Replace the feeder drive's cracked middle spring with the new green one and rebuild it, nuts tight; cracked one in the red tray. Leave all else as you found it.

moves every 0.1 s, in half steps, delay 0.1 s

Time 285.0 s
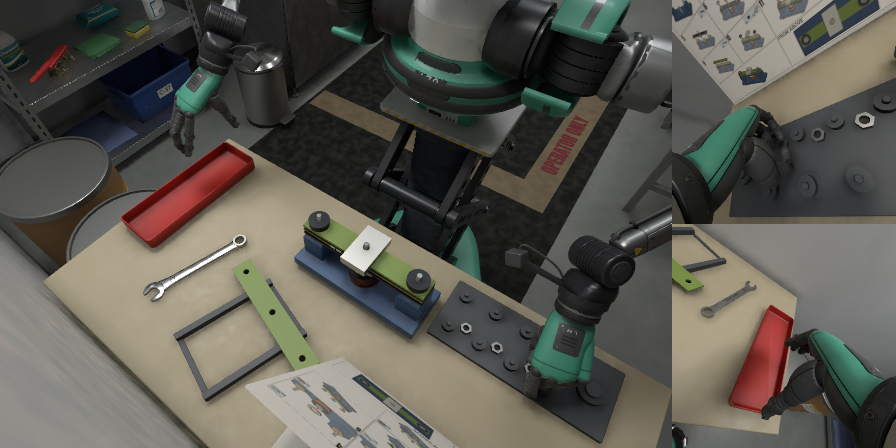C553 R430646419500600500426500433096t515488623i521606624m504606625r487607622l472604602e455595521 L574674305500600500539500592003t518466605i518441607m506455563r490457556l478458551e658603365

Lt500498499i500502499
Lt500501500i500499500
Lt500501500
Lt500502500i500499500
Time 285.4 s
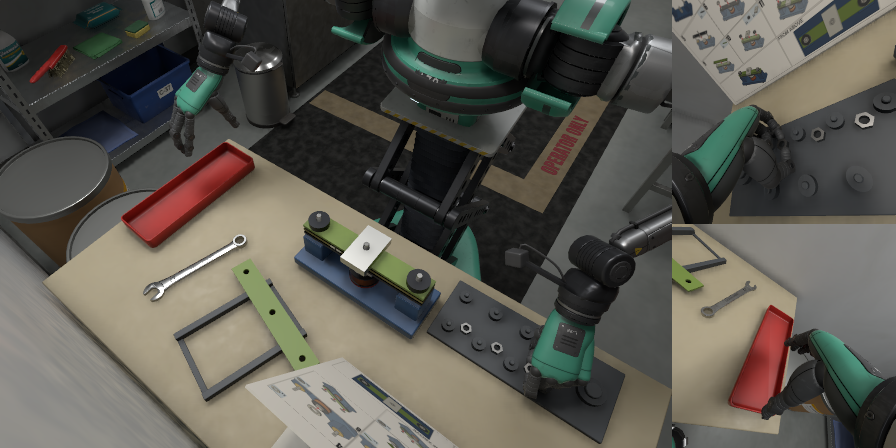C553 R430646419500600500426500433096t515488623i521606624m504606625r487607622l472604602e455595521 L574673306500600500539500592005t518467606i518439608m506455563r490457556l478458551e658603365

L500496500t500503500i500498500
L500474500t500507500i499493500m500501503r500501502l500501501
L496450502t499508501i499492500m500501506r500504504l501502505
L481432511500506500500t499504500i499495500m500500507r500501505l500501503
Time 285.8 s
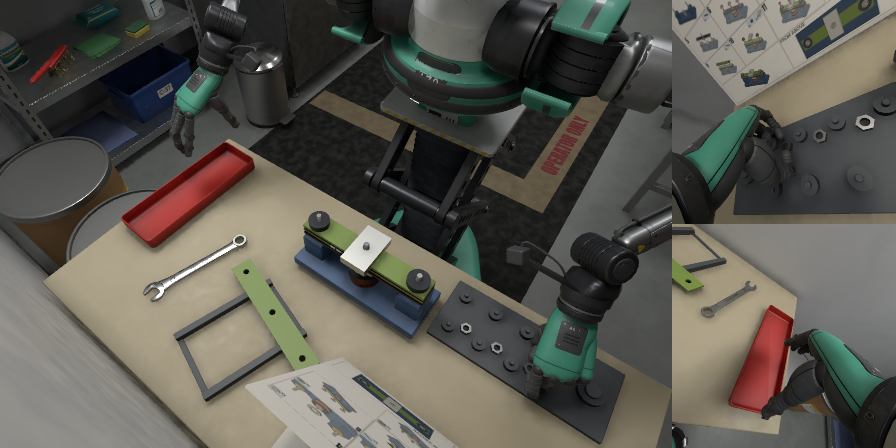C553 R430646419500600500426500433096t515488623i521606624m504606625r487607622l472604602e455595521 L574670305500600500539500592012t518473606i518435608m506456564r490457557l478459552e658603365

L465424519500510500500m500500506r500501503l501501505
L451422523500514500500m500500506r500499504l501501504
L444424527502516499500
L439426529502518499500r500499503l500501502
